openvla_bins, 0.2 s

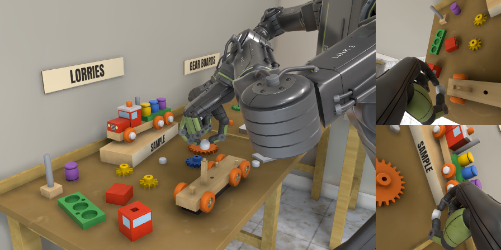R 37 -20 1194, -7 82 56, -98 5 -20, 8, tips 18 30 107, 18 62 108, 6 45 63, -10 42 56, -22 42 51. L 36 46 752, 8 98 20, 99 -10 7, 8, tips 18 -30 107, 18 -62 108, 6 -45 64, -10 -43 57, -22 -42 51. Base. Camera 1244, 1 -94 -34

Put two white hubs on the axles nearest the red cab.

120 141 89 107 112 117 0 128 128 128 128 128 128 128 128 128 128 128 128 128 128 128 136 138 120 153 104 121 13 128 130 129 128 127 128 128 128 129 128 129 129 129 129 130 128 128 128
